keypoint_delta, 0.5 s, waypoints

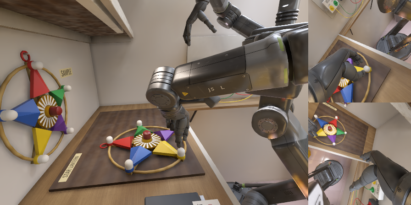R 215 -61 740, 40 91 -7, -89 40 23, 96, tips 15 -12 123, 21 106 124, 4 106 125, -13 107 122, -28 104 102. L 74 267 417, 0 100 0, -39 0 -92, 25, tips 15 -28 124, 24 -68 125, 6 -68 125, -10 -41 64, -22 -39 58. Base. Camera 1211, -1 31 95, 100 4 0

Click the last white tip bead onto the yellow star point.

R500500501500500499500500498 L470450441505500482495500514t500508501i500494500m500494500r500500502l500500501 B500500500
